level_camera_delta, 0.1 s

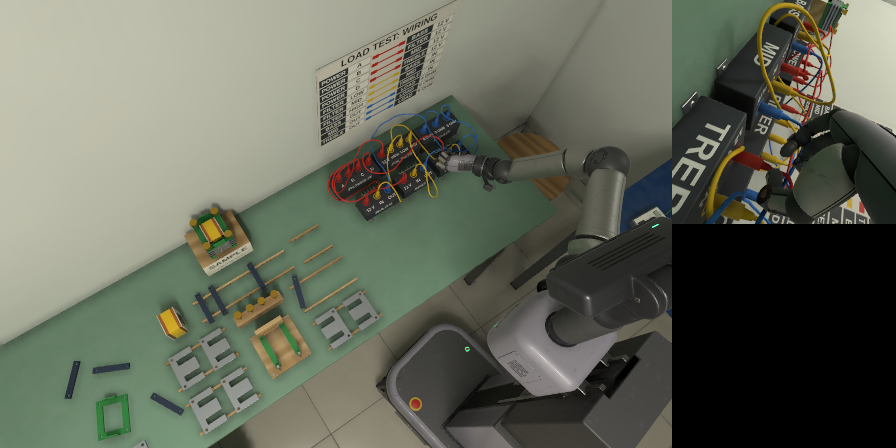R 343 1249 775, -36 48 80, -93 -15 -32, 8, tips 15 25 91, 15 54 92, 5 36 62, -8 34 55. Base. Camera 1329, 1 92 40, 100 -1 0

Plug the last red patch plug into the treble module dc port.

R502448494500500500505t499495500i499504500m500500500r500500500 B500500500
